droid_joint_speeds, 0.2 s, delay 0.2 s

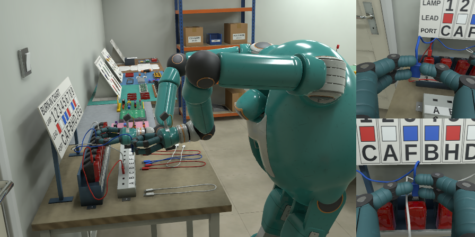R joints 95 33 -122 86 -10 -79 -131, 679 -123 160, 100 -2 3, -2 -100 4, 4, tips 0 -12 129, 12 7 131, -12 11 131. L joints 108 28 -122 115 13 -101 -131, 548 72 191, 99 10 -12, 10 -99 -2, 7, tips 0 14 130, 12 -7 131, -12 -13 131. Torso joints 480. Base. Camera 521 1140 587, -11 -95 -29, -99 12 -4

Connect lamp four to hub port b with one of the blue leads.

[0.01, 0.01, 0.00, 0.01, -0.01, 0.02, 0.01, 1.00, 0.000, 0.000, 0.000, 0.000, 0.000, 0.000, 0.000, 0.000, 0.000, 0.00, 0.00, 0.00, 0.00, 0.00, 0.00, 0.00, 1.00, 0.000, 0.000, 0.000, 0.000, 0.000, 0.000, 0.000, 0.000, 0.000, -0.001, 0.000, 0.000, 0.00]
